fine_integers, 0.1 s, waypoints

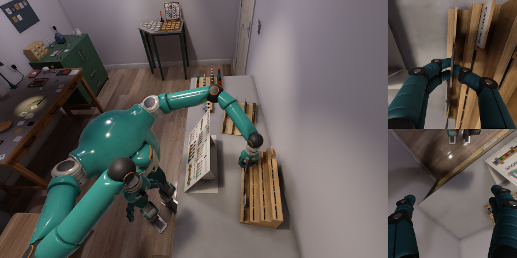R 352 -119 366, 0 0 -100, 0 100 0, 126, tips 0 -75 146, 12 74 147, -12 74 147. L 531 375 98, -5 -1 -100, 89 46 -5, 0, tips 0 7 144, 12 -7 146, -12 -7 146. Base. Camera 686 -172 1041, -45 48 -76, 79 61 -8
35218,-11942,36607,28,31392,23,12610,0,-7489,14559,1152,7363,14674,-1152,7363,14674,53110,37471,9827,-16094,-26557,529,0,0,696,14410,1151,-670,14616,-1152,-667,14563,0,0,0

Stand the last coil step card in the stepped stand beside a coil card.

35204,-11925,36618,25,31390,21,12610,0,-7487,14560,1151,7360,14675,-1152,7360,14675,52908,37471,8977,-16262,-26807,349,0,0,-1886,12734,1152,1468,13475,-1151,1454,13438,-38,-32,3
